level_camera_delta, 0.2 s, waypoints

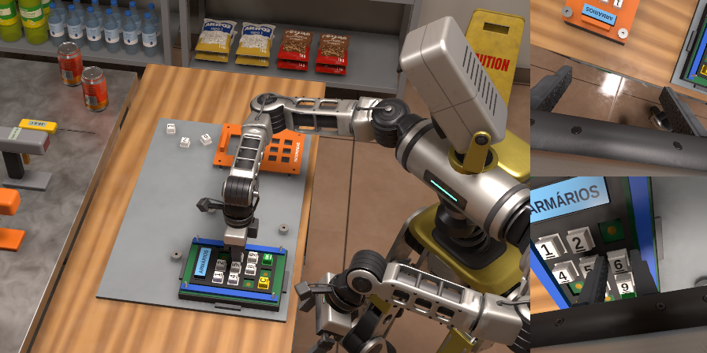R -18 1416 1175, 0 100 0, 14 0 99, 29. L 117 1238 838, -43 90 1, 3 0 100, 110. Base. Camera 1472, 2 70 71, 100 -3 0

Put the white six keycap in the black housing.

R500498500500500500505 L500500500 B500500500
